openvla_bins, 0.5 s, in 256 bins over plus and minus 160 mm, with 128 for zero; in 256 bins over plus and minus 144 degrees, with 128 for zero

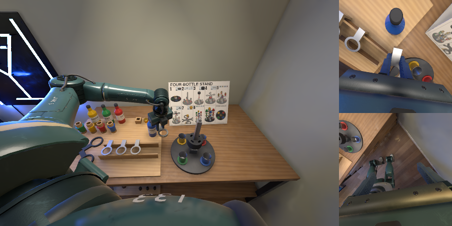R 381 91 102, 0 76 64, 87 32 -38, 110. L -51 77 608, -9 66 75, 87 -32 38, 21. Base. Head 30 40. Camera 595, 0 -77 -64

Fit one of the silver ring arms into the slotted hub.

128 128 128 128 128 128 255 207 72 113 128 95 101 35 128 128 128 128 128
